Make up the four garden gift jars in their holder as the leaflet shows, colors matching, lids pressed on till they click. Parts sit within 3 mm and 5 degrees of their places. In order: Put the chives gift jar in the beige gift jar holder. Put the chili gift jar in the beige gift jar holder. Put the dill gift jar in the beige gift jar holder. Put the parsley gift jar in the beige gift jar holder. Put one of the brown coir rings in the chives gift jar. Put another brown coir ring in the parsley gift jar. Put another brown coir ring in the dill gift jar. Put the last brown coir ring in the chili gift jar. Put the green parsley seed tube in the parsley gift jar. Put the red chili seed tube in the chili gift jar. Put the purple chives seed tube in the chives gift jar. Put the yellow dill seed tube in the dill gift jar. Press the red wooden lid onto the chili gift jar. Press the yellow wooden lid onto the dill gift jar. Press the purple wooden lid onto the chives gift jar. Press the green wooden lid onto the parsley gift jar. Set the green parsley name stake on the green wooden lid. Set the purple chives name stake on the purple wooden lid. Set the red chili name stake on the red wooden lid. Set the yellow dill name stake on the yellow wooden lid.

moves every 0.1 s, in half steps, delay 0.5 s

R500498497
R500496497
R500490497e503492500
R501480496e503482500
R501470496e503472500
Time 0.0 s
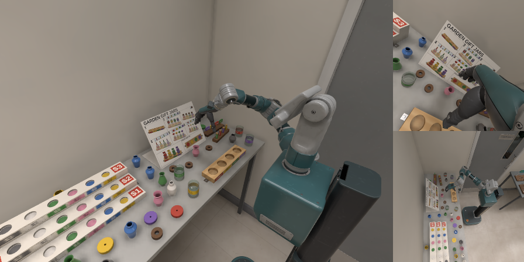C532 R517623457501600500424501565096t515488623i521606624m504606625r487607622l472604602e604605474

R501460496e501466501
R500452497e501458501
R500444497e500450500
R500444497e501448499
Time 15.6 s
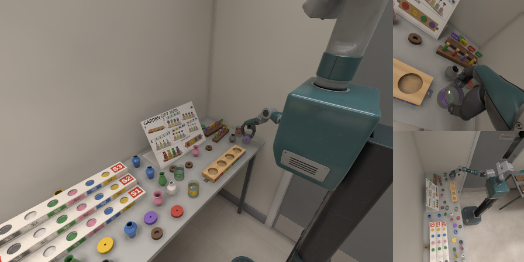C532 R591670511500600500434500575047t515515624i525577625m506577625r490540558l479540553e648621424

R491528489500504500500t505547483r500501499
R498520496
R498508496
hold
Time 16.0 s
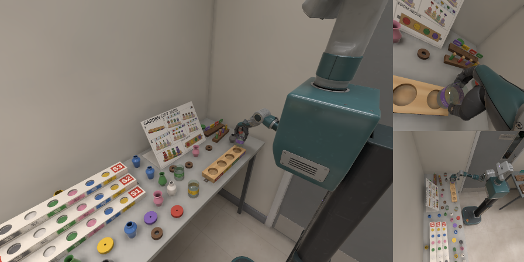C532 R577666497500600500449500586047t515515624i525577625m506577625r490541557l478541552e641629413

hold
hold
R500506497499500499500
R500512497497500497500
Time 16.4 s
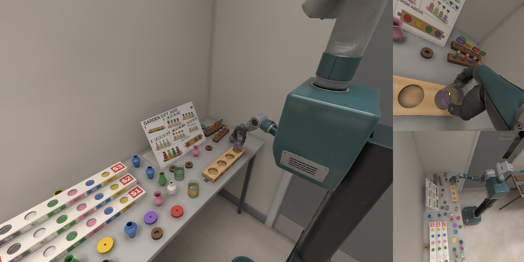C532 R575671495500600500452500587047t515515624i525577625m506577625r490542556l478542551e638632409

R500514497
R500512497
R500514497
R501518496
R500518497
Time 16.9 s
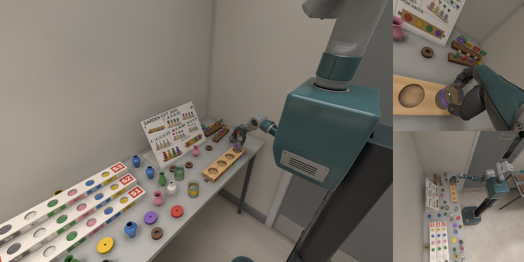C532 R575672494500600499451501587047t515515624i525577625m506577625r490542556l478542551e637632409

R500518497t506547483i496476494r500501499
R500512497
hold
hold
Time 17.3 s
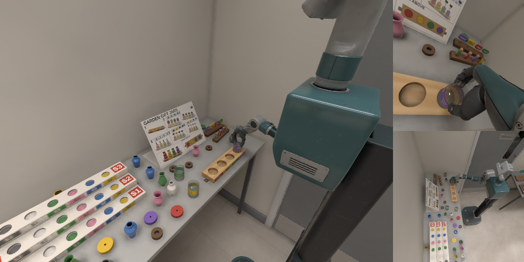C532 R575675495501600498451502587047t515515624i525577625m506577625r490542556l478542551e637632409

hold
hold
Rt502525495i499487498m500487497
Rt499500500i500499500m500499500
